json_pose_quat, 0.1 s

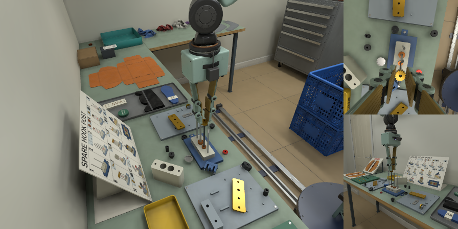R 722 -333 185, 0 0 -100, -100 0 0, 22. Base. Camera 998 182 647, -23 -76 -61, -93 35 -8
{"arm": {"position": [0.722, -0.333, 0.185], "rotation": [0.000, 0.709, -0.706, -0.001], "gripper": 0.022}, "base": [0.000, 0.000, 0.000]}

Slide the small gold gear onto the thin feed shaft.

{"arm": {"position": [0.722, -0.333, 0.176], "rotation": [0.000, 0.708, -0.706, 0.000], "gripper": 0.017}}
